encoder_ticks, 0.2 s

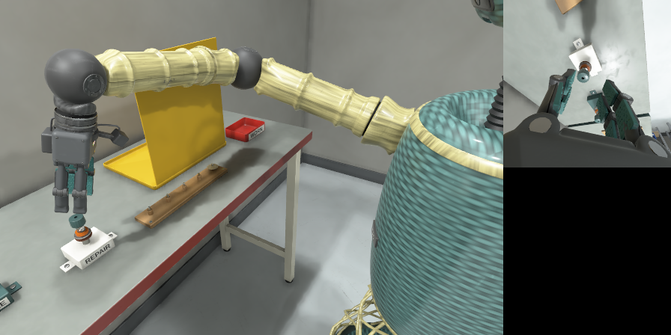R joints 106 16 95 88 92 88 47, 784 143 158, 27 14 -95, -44 90 0, 50. Torso joints 443. Base. Camera 334 537 502, 21 -83 -52, -98 -22 -4
3258,2232,3130,3053,3100,3046,2584,50,443,0,0,2048

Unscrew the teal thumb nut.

3253,2214,3126,3011,3132,3076,2559,45,443,0,0,2048
